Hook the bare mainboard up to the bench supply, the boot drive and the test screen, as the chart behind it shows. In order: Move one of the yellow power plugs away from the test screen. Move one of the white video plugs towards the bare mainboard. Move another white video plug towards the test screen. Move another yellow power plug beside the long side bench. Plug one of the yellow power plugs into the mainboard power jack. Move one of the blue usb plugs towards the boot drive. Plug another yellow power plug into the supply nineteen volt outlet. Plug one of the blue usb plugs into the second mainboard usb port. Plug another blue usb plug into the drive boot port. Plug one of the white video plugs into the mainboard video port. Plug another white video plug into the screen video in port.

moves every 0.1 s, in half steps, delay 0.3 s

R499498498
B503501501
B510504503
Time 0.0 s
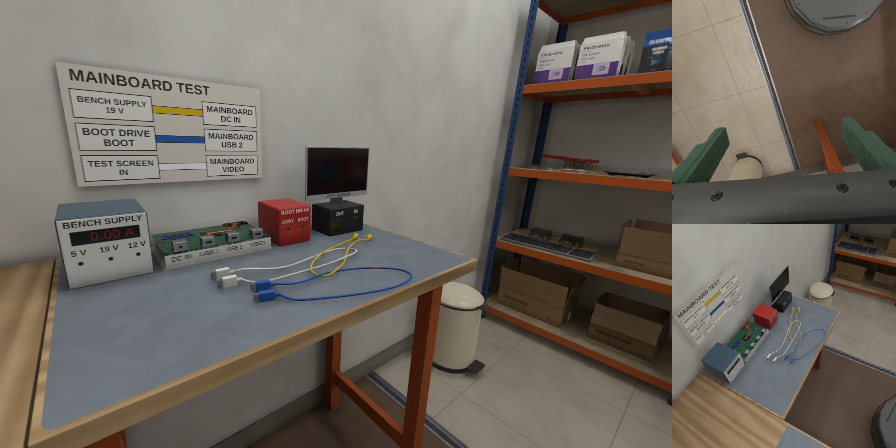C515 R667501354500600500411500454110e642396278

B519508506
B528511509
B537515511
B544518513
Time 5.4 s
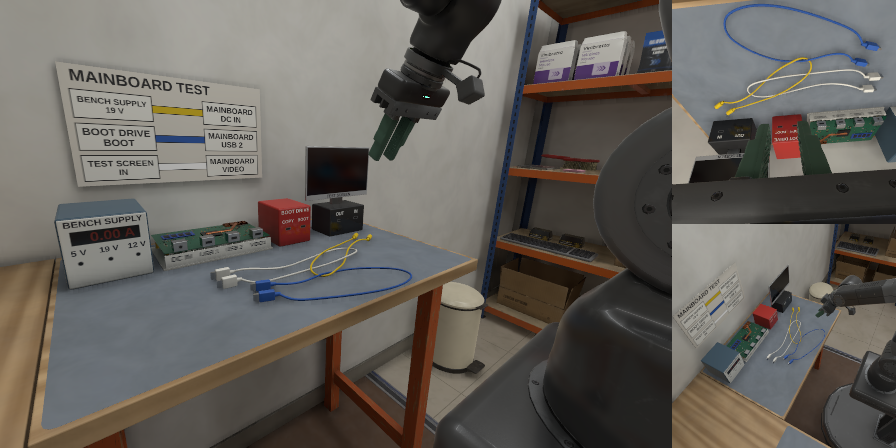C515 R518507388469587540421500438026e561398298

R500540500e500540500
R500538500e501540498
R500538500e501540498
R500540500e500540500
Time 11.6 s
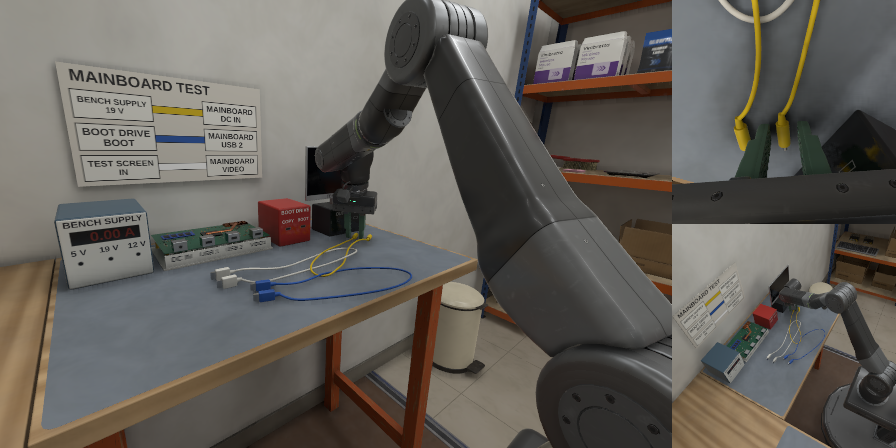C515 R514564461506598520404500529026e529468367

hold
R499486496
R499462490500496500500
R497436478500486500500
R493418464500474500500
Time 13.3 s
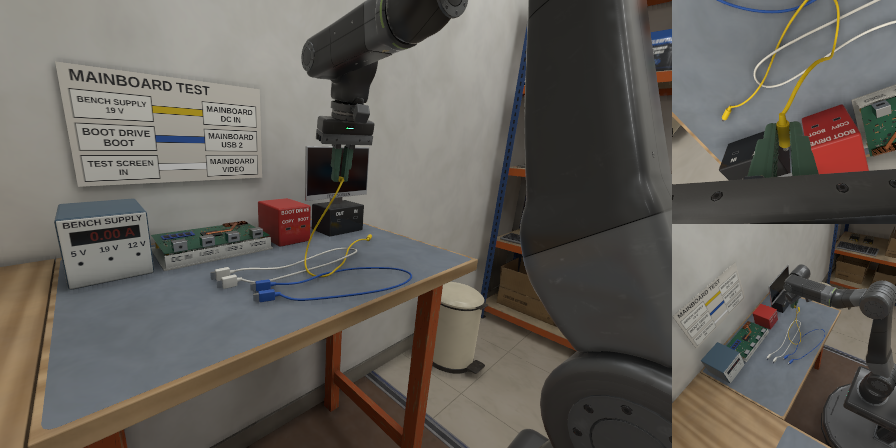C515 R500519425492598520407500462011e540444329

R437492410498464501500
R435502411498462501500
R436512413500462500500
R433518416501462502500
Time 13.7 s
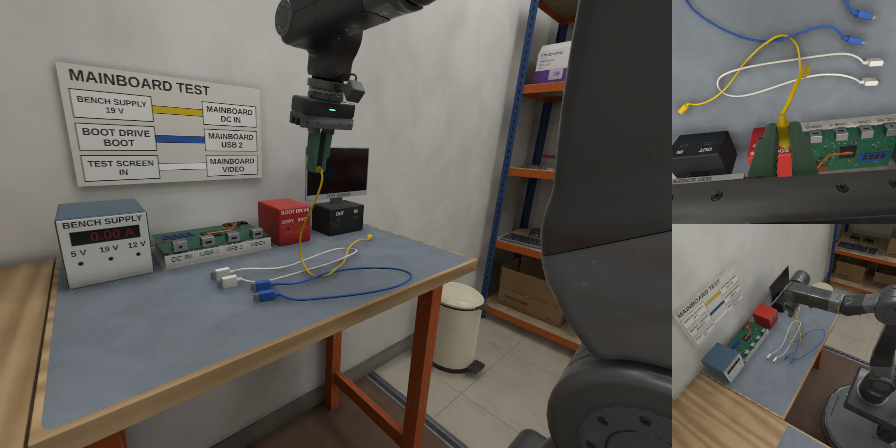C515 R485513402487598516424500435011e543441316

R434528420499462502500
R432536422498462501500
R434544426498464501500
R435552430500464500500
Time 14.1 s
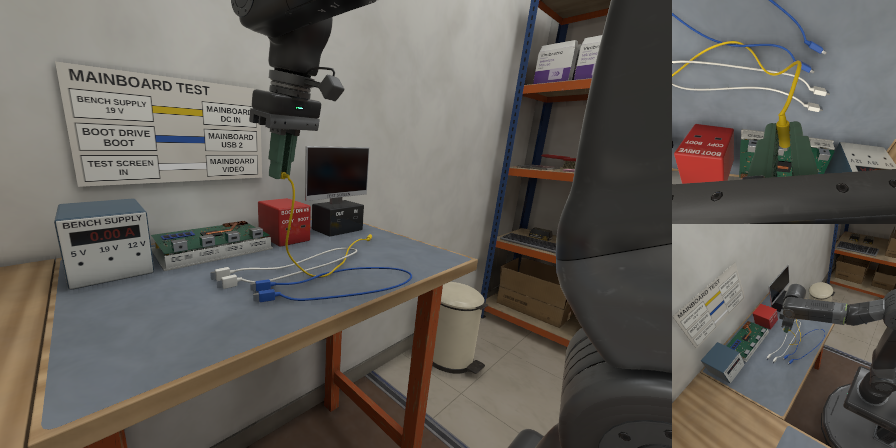C515 R472516386483598513443501418011e543440312

R437560436500462500500
R438566441499462502500
R442572447499462502500
R444578452500462500500
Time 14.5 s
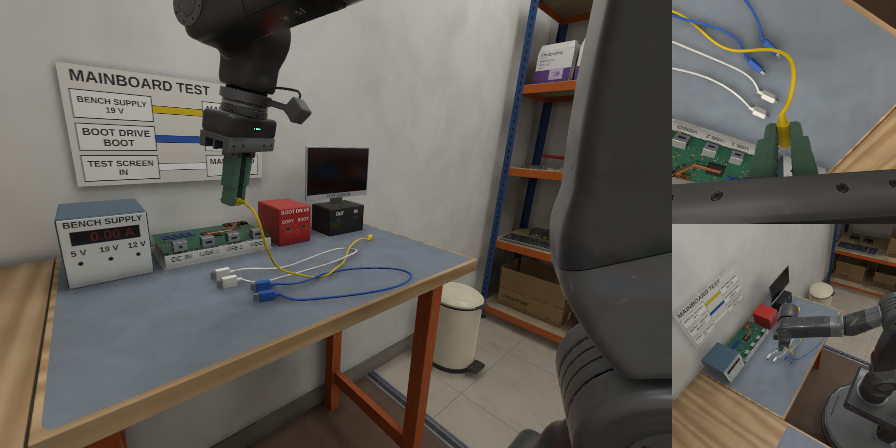C515 R457525370481598507469501405011e538441311

R450582459500464500500
R458582467499466502500
R470576476499472502500
R479564486500478500500
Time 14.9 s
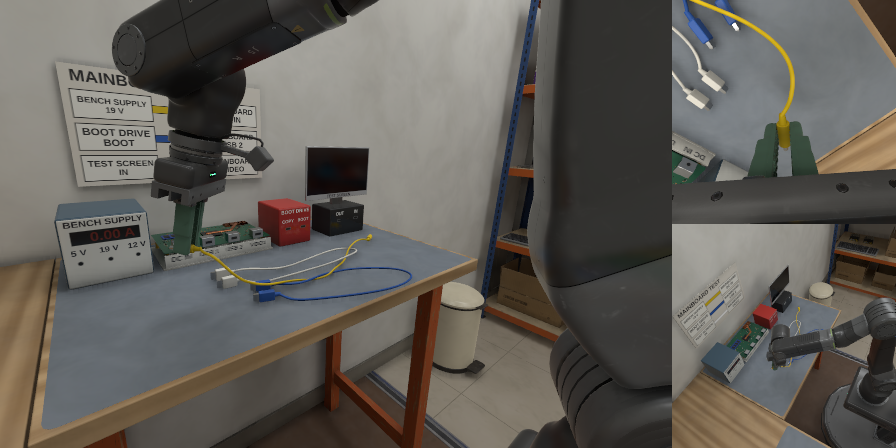C515 R444542358480598501498500400011e526444312

R489548493500484500500
R497532497
R500518500501498502500
R502506499
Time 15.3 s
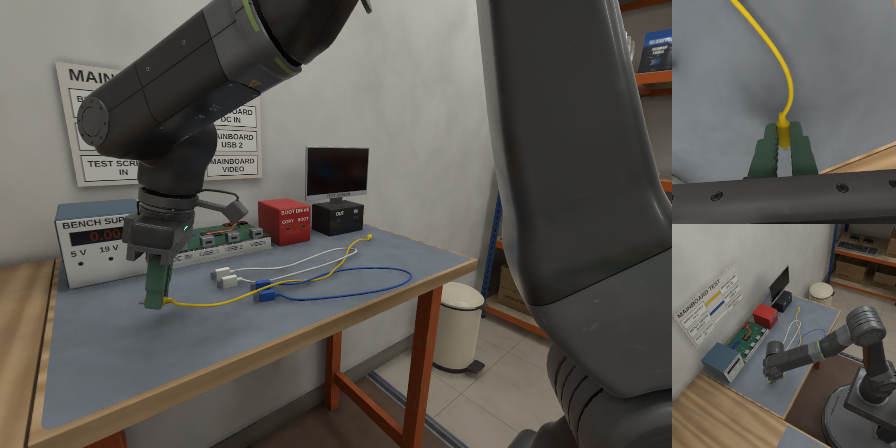C515 R436559352480598496520500402011e514450315

hold
hold
hold
hold
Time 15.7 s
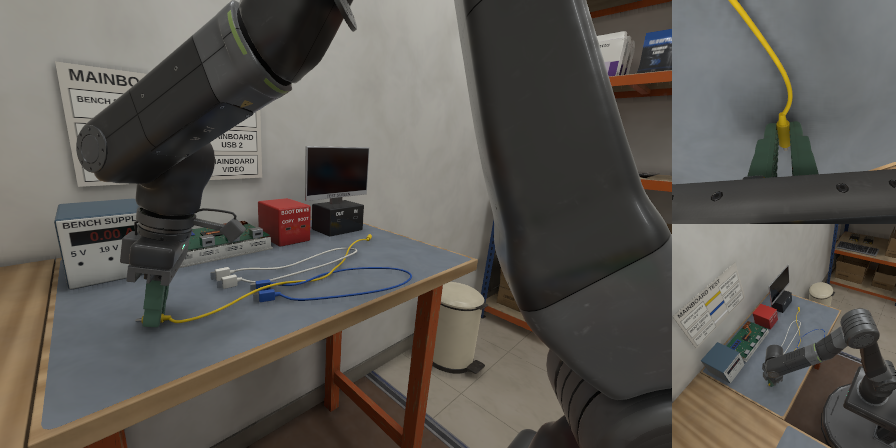C515 R435564352479598495523500403011e511451316

hold
R502498501
hold
R502498501
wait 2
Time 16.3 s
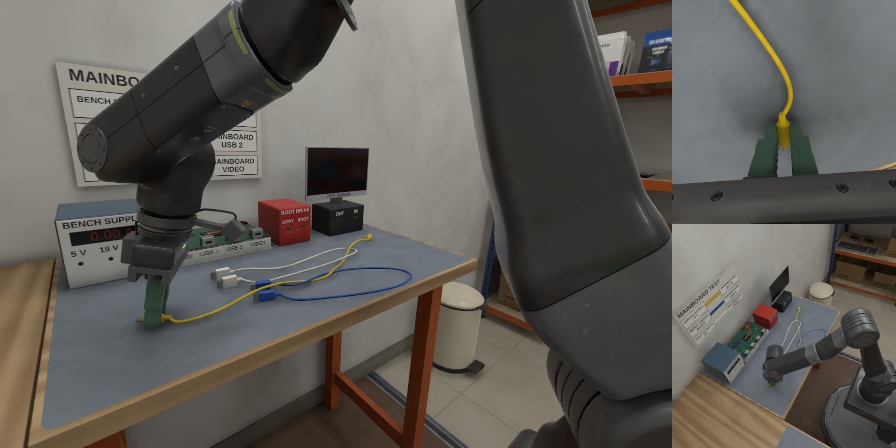C515 R435564352480598495523500403011e511451316

R502498499500500500511
hold
hold
hold
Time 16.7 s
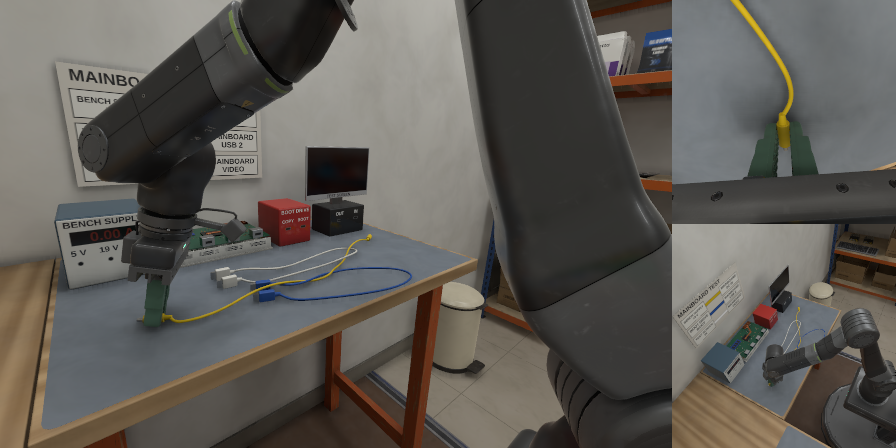C515 R435564352480598495523500403011e511451316

hold
R504488501
R504470501
R504452507501496498500
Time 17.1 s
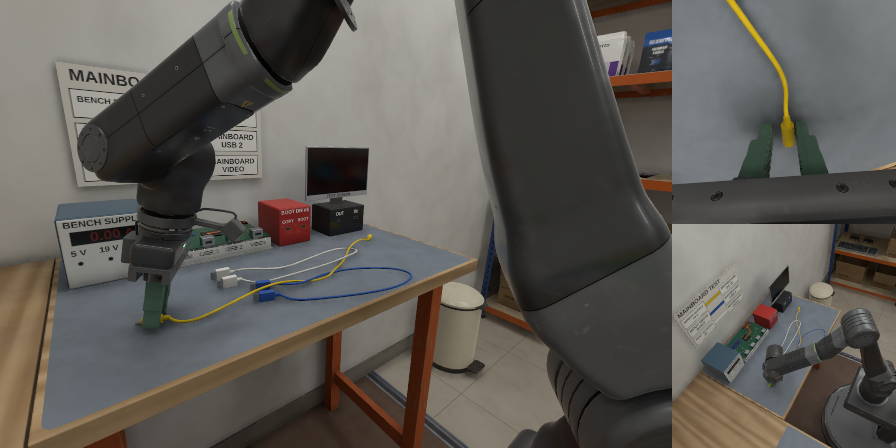C515 R435564352480598495523500403022e511451316

R507438517501490496500
R512438540501484491500
R521446569503480489500
R525462591505478488500
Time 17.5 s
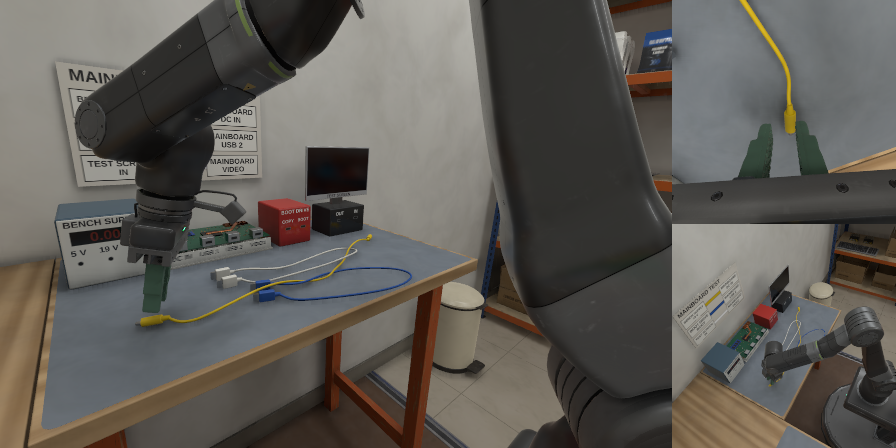C515 R436556353481598495526500403022e514450315

R528480600507476488500
R528500598507476488500
R528514592505478490500
R522526573506482492500
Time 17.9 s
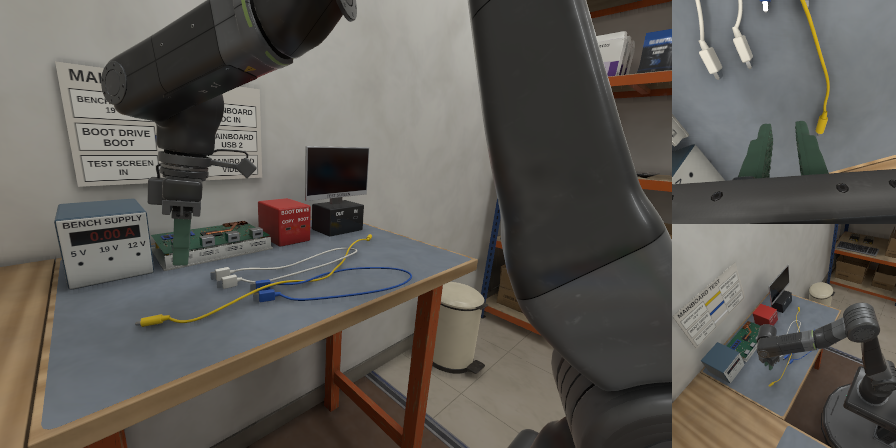C515 R440546369490599496540500408022e515450320

R516534552506486492500
R511534528505490494500
R506526513
R502514501502498499500
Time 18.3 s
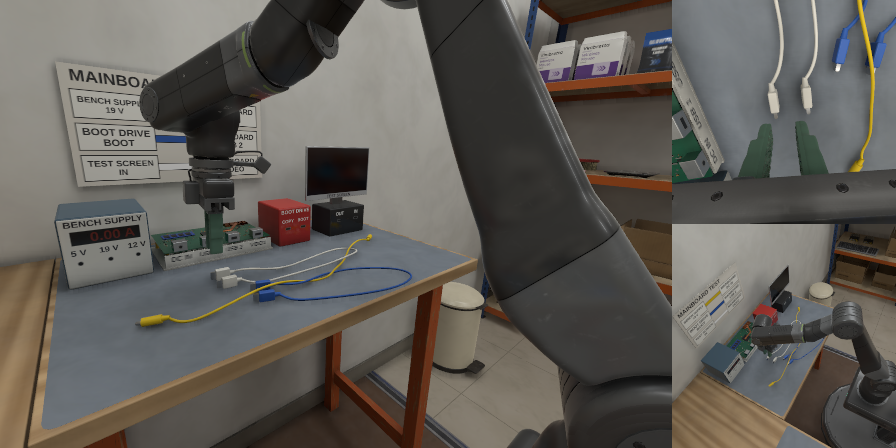C515 R445550387498600498554500416022e510455330

hold
R501500498
hold
hold
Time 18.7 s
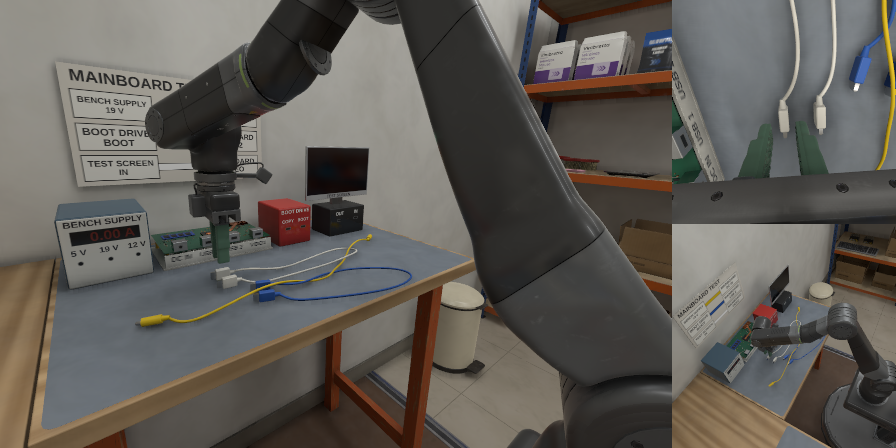C515 R446555390500600500557500418022e507458332

R500500500
R498512499
R495524497
R497528497500502500500
R501526498
R502520499
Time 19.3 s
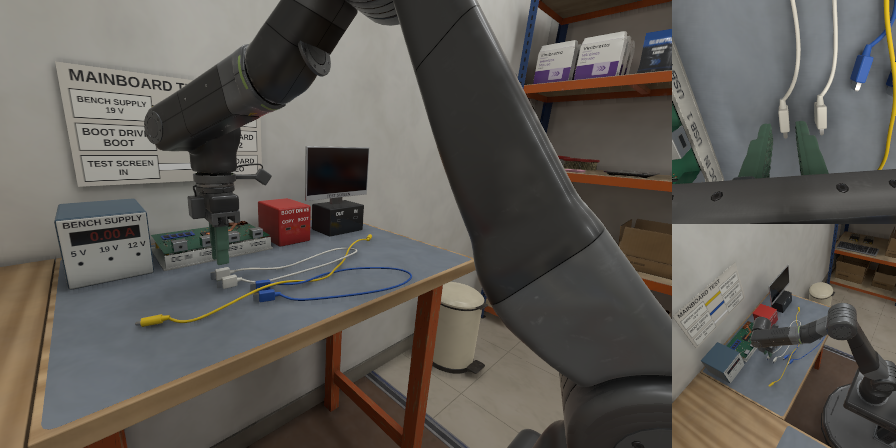C515 R446556390500600500557500418022e507458333

R502514499
hold
R502502499
hold
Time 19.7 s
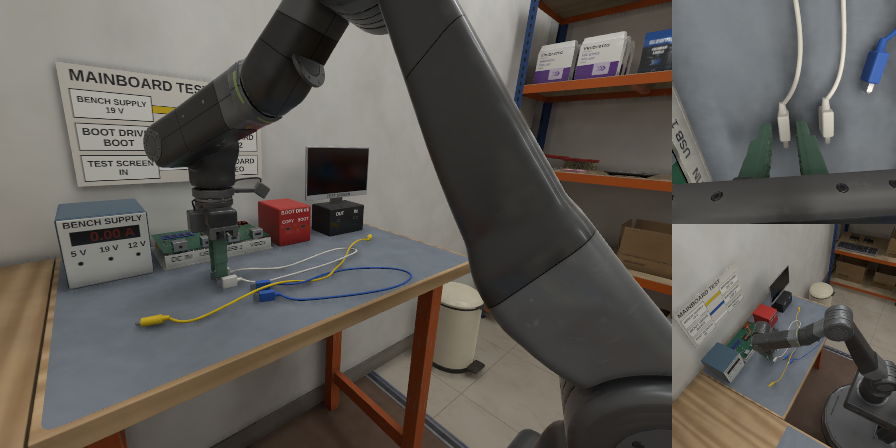C515 R445563390500600500556500417022e504460334

hold
R502498499501500502478
hold
R502498499500500500500
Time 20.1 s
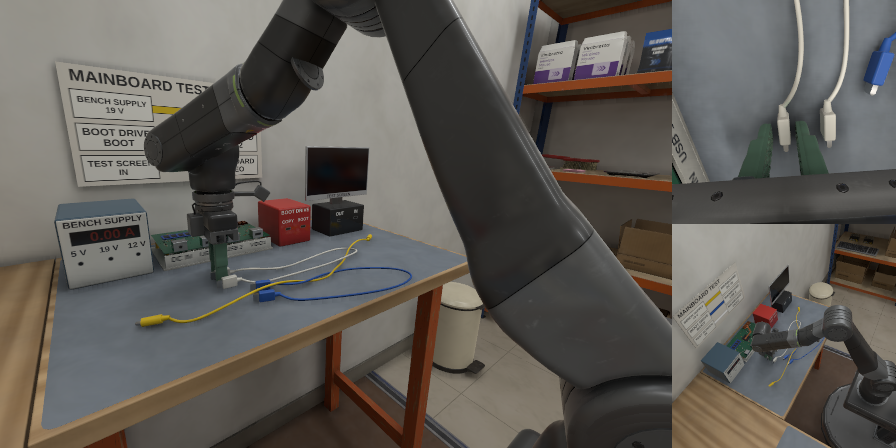C515 R445563390500600500556500417022e504460334

hold
hold
hold
R502494499
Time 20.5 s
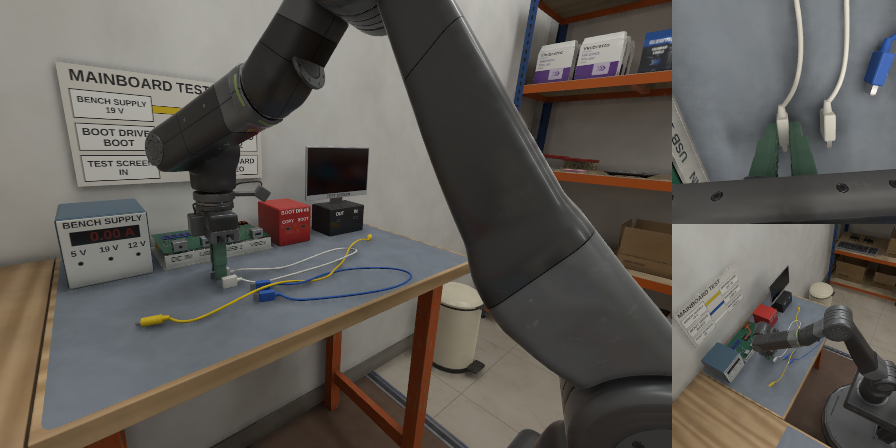C515 R445563390500600500556500417010e504460334

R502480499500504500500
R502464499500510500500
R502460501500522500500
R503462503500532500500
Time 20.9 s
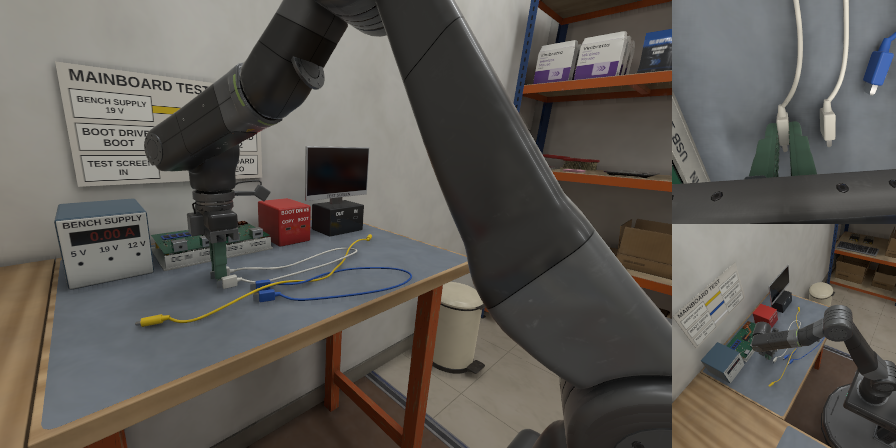C515 R445563390500600500556500417009e504460334

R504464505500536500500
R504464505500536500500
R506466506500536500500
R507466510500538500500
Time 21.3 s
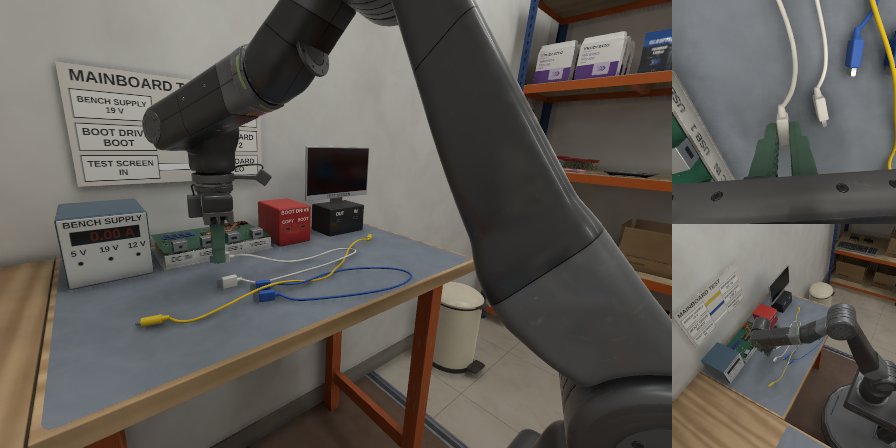C515 R445554391500600500536500407011e507458332

R510468512500538500500
R512470513500536500500
R515472516500536500500
R517474520500538500500
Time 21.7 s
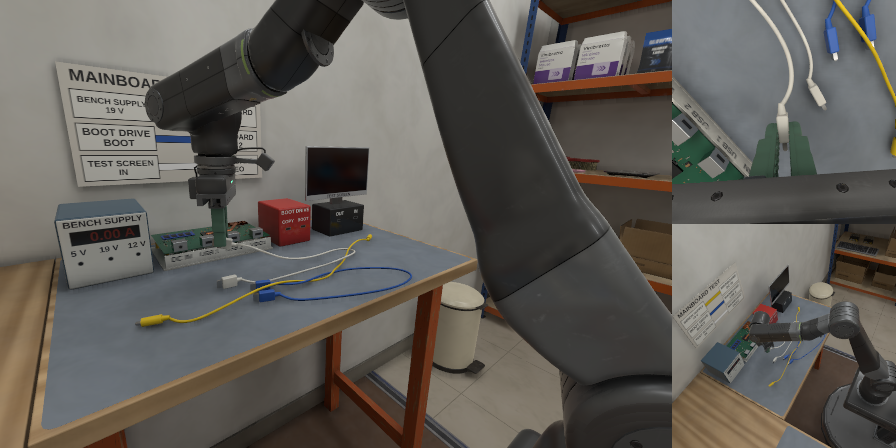C515 R446546393500600500508500400009e509456332

R519476521500538500500
R521480521500536500500
R523484522500536500500
R524488524500538500500
